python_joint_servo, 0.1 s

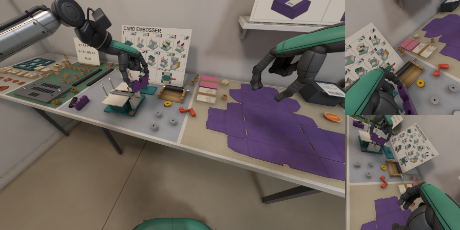R joints 115 82 -67 129 -80 80 -159, 429 -228 233, 0 0 -100, 87 49 0, 36, tips 15 21 124, 24 72 125, 6 72 125, -10 41 66, -21 39 60. L joints 105 50 -74 93 98 -68 9, 592 126 172, -12 -17 -98, -80 60 0, 47, tips 17 -6 124, 14 -91 126, 6 -45 62, -10 -43 56, -22 -42 51. Torso joints 150. Base. Head 0 32. Camera 198 0 388, 69 0 -72, 0 -100 0
right.servo_j([2.013, 1.438, -1.169, 2.250, -1.394, 1.398, -2.771])
right.gripper.move(0.036)
right.move_thumb(0.015, 0.021, 0.124)
right.move_index(0.024, 0.072, 0.125)
right.move_middle(0.006, 0.072, 0.125)
right.move_ring(-0.010, 0.041, 0.066)
right.move_little(-0.021, 0.039, 0.060)
left.servo_j([1.837, 0.872, -1.296, 1.618, 1.706, -1.187, 0.166])
left.gripper.move(0.047)
left.move_thumb(0.017, -0.006, 0.124)
left.move_index(0.014, -0.091, 0.126)
left.move_middle(0.006, -0.045, 0.062)
left.move_ring(-0.010, -0.043, 0.056)
left.move_little(-0.022, -0.042, 0.051)
torso.move(0.150)
base.move(0.000, 0.000, 0.000)
head.move(-0.001, 0.553)

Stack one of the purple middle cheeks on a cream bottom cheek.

right.servo_j([2.018, 1.437, -1.165, 2.249, -1.391, 1.402, -2.770])
right.move_ring(-0.010, 0.040, 0.065)
left.servo_j([1.892, 0.904, -1.347, 1.631, 1.632, -1.169, 0.335])
left.gripper.move(0.031)
left.move_thumb(0.017, -0.031, 0.122)
left.move_index(0.016, -0.066, 0.125)
torso.move(0.148)
head.move(0.001, 0.553)
